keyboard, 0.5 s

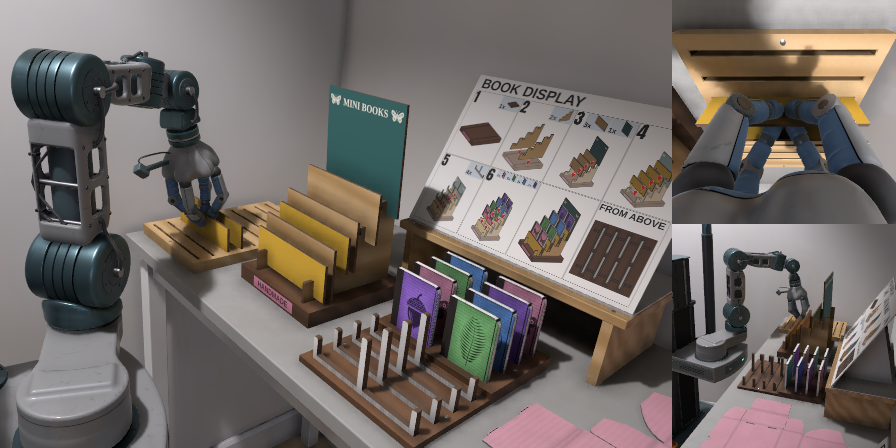R -237 428 1092, 17 97 15, 7 -16 98, 10, tips 0 -14 157, 14 0 158, 0 14 157, -14 0 157. Base. Camera 492, 3 36 93, 100 -8 0

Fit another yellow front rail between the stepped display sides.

> d1 r22 s2 x10 thumb 0 13 -10 index -20 0 -17 middle 0 -19 -17 ring 19 0 -16
